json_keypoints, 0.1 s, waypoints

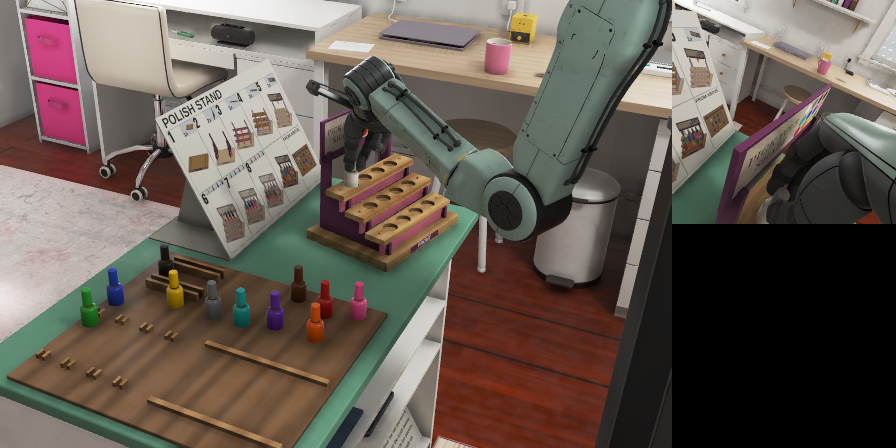R 348 -499 173, 21 -17 -96, -46 -89 6, 5, tips 19 43 148, 31 67 150, 8 67 150, -13 52 67. Base. Camera 480 900 803, -6 -87 -48, -100 6 2
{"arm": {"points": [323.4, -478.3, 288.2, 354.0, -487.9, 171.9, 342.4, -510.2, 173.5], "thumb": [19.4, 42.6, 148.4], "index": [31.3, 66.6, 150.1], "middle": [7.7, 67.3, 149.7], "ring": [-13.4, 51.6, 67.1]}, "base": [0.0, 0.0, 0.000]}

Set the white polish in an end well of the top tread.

{"arm": {"points": [323.4, -478.4, 287.4, 352.7, -490.1, 171.2, 343.6, -507.9, 172.4], "thumb": [20.4, 45.6, 147.9], "index": [30.8, 64.1, 150.1], "middle": [7.7, 65.3, 149.2], "ring": [-13.4, 51.6, 67.0]}, "base": [0.0, 0.0, -0.001]}
